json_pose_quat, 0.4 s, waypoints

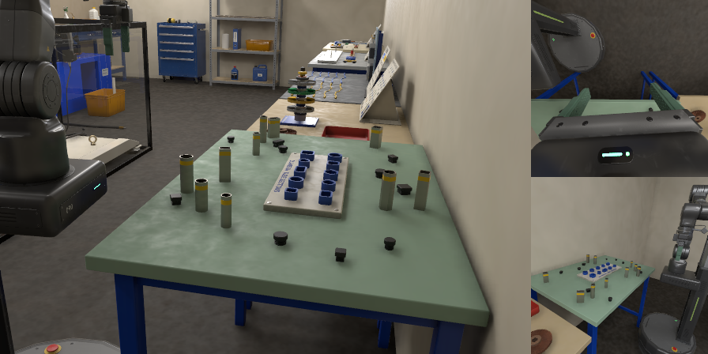R 83 449 304, 0 0 -100, 0 100 0, 110. Base. Camera 648 -926 431, -8 94 -33, 99 10 3
{"arm": {"position": [0.083, 0.449, 0.304], "rotation": [0.001, 0.000, 1.000, -0.001], "gripper": 0.110}, "base": [0.000, 0.000, 0.000]}

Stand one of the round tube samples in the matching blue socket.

{"arm": {"rotation": [0.000, 0.000, 1.000, 0.000]}, "base": [0.029, 0.120, -0.032]}
